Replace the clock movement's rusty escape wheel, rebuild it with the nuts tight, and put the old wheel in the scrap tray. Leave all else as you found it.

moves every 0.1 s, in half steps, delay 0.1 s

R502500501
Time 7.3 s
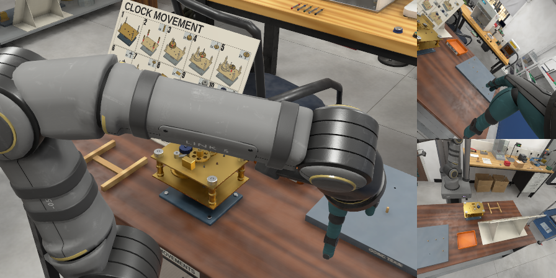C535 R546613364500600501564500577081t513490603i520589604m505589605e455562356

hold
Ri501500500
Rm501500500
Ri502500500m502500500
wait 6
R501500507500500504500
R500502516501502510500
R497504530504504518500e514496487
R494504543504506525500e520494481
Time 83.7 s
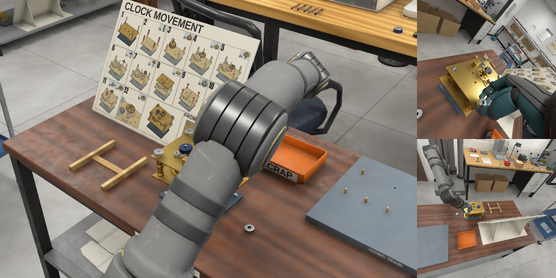C535 R519645447500600500412500548010t511527604i520550605m505550605e512579369

hold
Ri499496499
R501498497
hold
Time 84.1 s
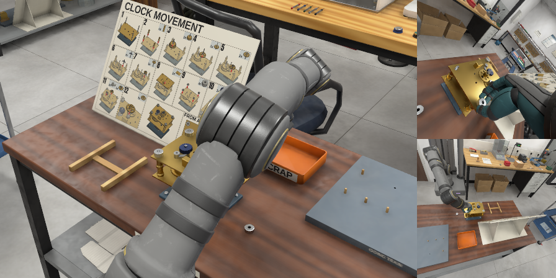C535 R519644448501600500410500544011t512527604i520551605m506550605e512580369

R502484499
R505470503t501509497i499495498m499493497
R523470518500510500500t501511497i498494498m499492497
R542488539500524500500t501507498i499496499m500494498
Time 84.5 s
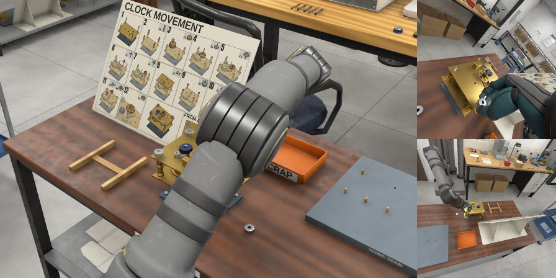C535 R519642448501600500410500544011t512527604i520550605m506550605e512579369

R546538544500542500500i499497499
R537590537500556500500t501508498i499496499
R521624519500560500500t500510497m499494497
R511632507502556499500t500512496i499495498m499493496
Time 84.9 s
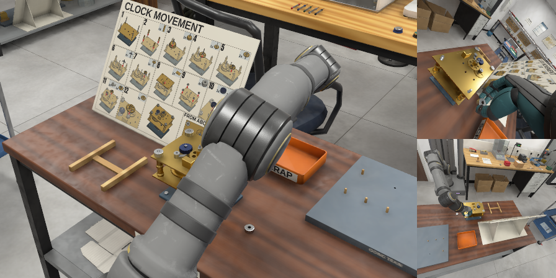C535 R526649455500600499423501564011t513526604i520550605m506549606e515583372

R506612500502544499500i499494498
R504586499502530499500
R501560497502518499500
R499544498
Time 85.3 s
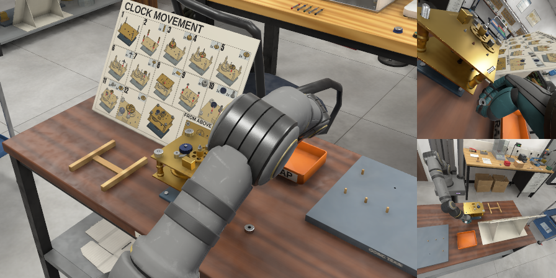C535 R527666455500600500440500580010t513527604i520550605m505549605e516585372

R499530498t500508498i499496499m500495498
R500516500500500500500i499497499
hold
hold
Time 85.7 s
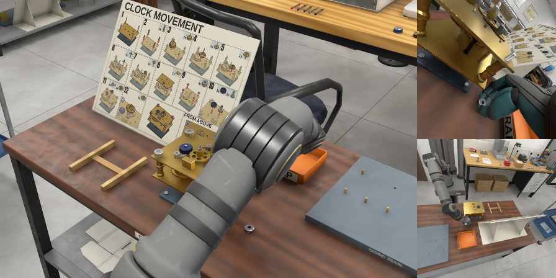C535 R527672455500600500443500582011t512526604i520550605m505549605e517587373

hold
Rt500505499i499498500m500497499
Rt500501500i500499500m500499500
Rt500499500i500501500m500501500
R502496499t500499500i500502500m500502500
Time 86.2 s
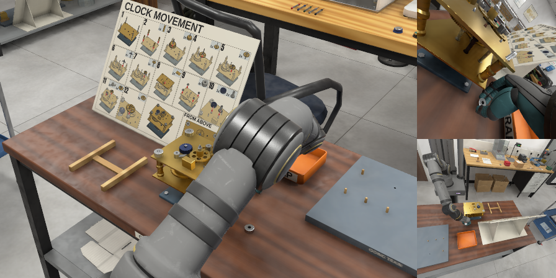C535 R527672455500600500443500582012t512526604i520551605m505549605e517587373

R502480499t500498500i500503500m500503500
R502458499500504500500t500498500i500503500m500503500
R499434498500518500500t500495500i500505500m500507500
R499418498500540500500t500499500i500502500m500504500
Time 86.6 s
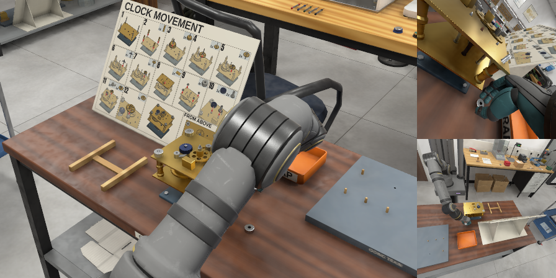C535 R527670455500600500443500582017t512524605i520554605m505552605e517585372

R499400498500568500500t500499500i500503500m500504500
R500386500500592500500
R500378500500604500500
R496374501500610500500
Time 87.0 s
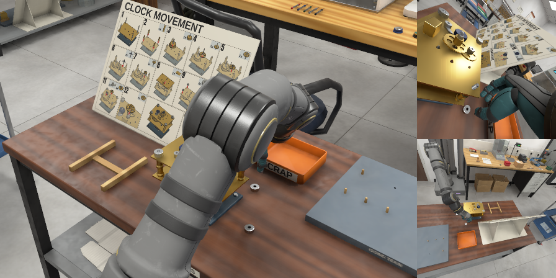C535 R527654455500600499474501596023t512522605i520557605m505557605e507574367

R489384504500610500500
R476398510502608499500
R452428522502606499500
R430458531501602497500
